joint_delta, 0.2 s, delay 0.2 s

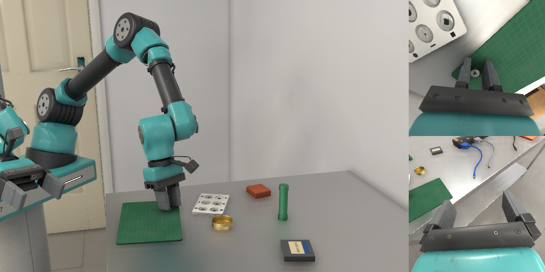R joints 2 23 137 4 -50 146, 572 -313 990, 94 3 -35, 10 -98 18, 94. L joints -13 52 87 146 -35 25, 670 0 870, 24 -5 -97, -24 -97 0, 25. Camera 1354 -868 1375, -53 80 -28, 84 55 -2

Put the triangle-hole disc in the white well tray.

L500502500498502502491
